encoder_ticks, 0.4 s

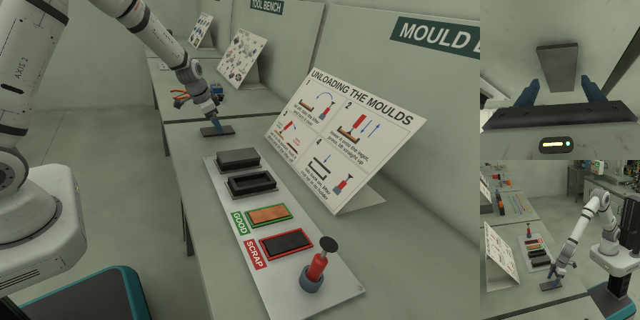R joints -18 30 105 -30 26 55, 655 136 35, 43 -9 -90, 21 98 0, 78. Torso joints 426. Base. Camera 256 -567 452, 49 65 -58, 83 -54 9
1849,2385,3237,1701,2341,2672,78,426,0,0,2048

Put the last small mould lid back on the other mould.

1850,2408,3232,1682,2325,2692,78,426,0,0,2048
